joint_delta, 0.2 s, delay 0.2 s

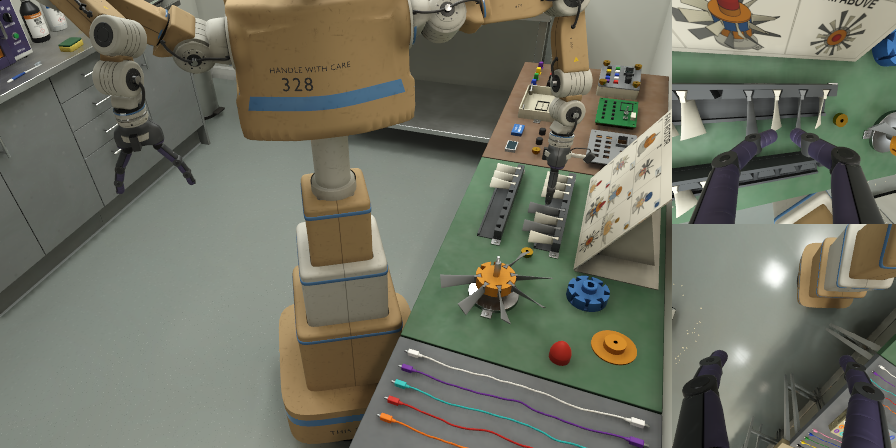R joints -16 131 20 132 -61 28 63, 271 -384 1168, 0 0 -100, 0 100 0, 126, tips 0 -74 146, 0 74 147. L joints 38 99 -109 101 -9 4 -120, 127 567 877, 20 -11 -97, 86 -45 22, 14, tips 0 15 146, 0 -15 146. Torso joints 640. Base. Camera 1265 -62 1809, -77 4 -63, 11 99 -8

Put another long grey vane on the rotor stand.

R499500500500500500500500 L444412412329650595504501i500500500 B500500500
